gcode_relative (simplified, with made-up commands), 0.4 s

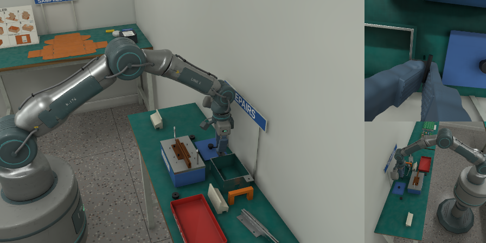R 699 173 79, 1 0 -100, 1 100 0, 3. Base. Camera 438 -901 898, 9 84 -53, 99 -13 -3

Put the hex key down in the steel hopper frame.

G91 G1 X0.1 Y0.0 Z0.4 A0.0 B0.0 C0.0 S16.0
